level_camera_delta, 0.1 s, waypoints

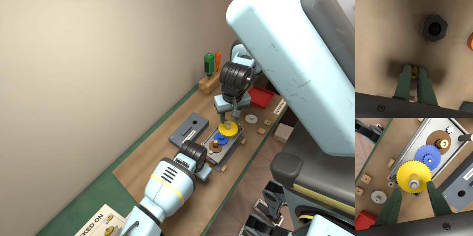R 116 527 387, 0 100 0, -99 0 -14, 44. L -32 678 224, 0 100 0, -74 -1 67, 12. Base. Camera 706, -13 78 62, 99 17 0

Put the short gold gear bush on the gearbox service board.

R500500501499499500500 L500502500500499500488 B500500500
